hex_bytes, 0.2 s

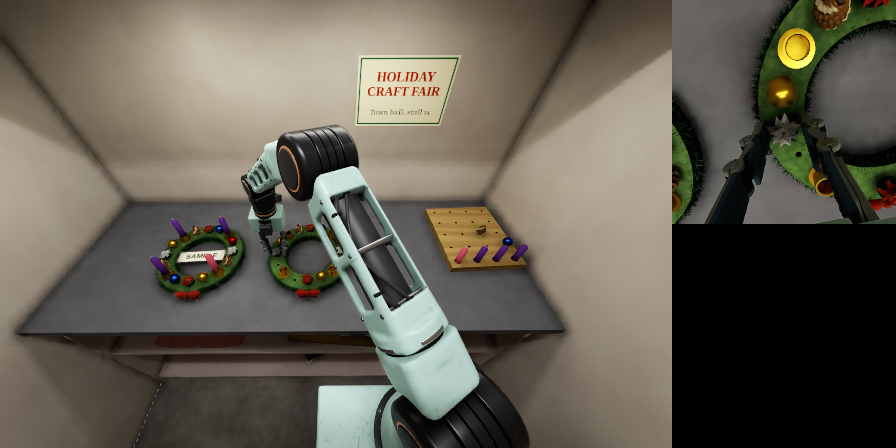R -206 670 530, 0 100 0, 100 0 6, 38. Base. Camera 727, 0 72 70, 100 0 0

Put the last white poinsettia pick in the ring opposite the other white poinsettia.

8007FF7E6800800800C86800800800
